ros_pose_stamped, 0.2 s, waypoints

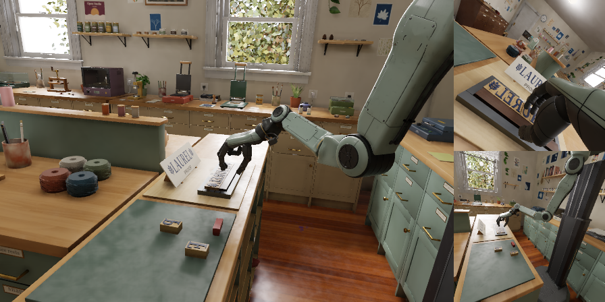R 515 -377 922, 21 -7 -98, 98 -2 21, 37, tips 19 28 149, 31 84 150, 8 83 150, -13 50 72. Base. Camera 331 595 1305, 20 -93 -31, -97 -22 4
pose: {position: {x: 0.5148, y: -0.3768, z: 0.9218}, orientation: {x: 0.711, y: 0.694, z: 0.052, w: 0.099}}
gripper: {position: 0.0367}
thumb: {thumb_x: 0.0193, thumb_y: 0.0277, thumb_z: 0.1489}
index: {index_x: 0.0311, index_y: 0.0845, index_z: 0.1504}
middle: {middle_x: 0.0081, middle_y: 0.0825, middle_z: 0.1501}
ring: {ring_x: -0.0134, ring_y: 0.0502, ring_z: 0.0721}
base: {forward: 0.0000, left: 0.0000, turn_left: 0.000}

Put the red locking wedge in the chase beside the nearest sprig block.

pose: {position: {x: 0.5148, y: -0.3768, z: 0.9458}, orientation: {x: 0.711, y: 0.695, z: 0.053, w: 0.099}}
gripper: {position: 0.0357}
thumb: {thumb_x: 0.0195, thumb_y: 0.0280, thumb_z: 0.1489}
index: {index_x: 0.0310, index_y: 0.0837, index_z: 0.1504}
middle: {middle_x: 0.0081, middle_y: 0.0831, middle_z: 0.1501}
ring: {ring_x: -0.0134, ring_y: 0.0492, ring_z: 0.0785}
base: {forward: 0.0000, left: 0.0000, turn_left: 0.001}
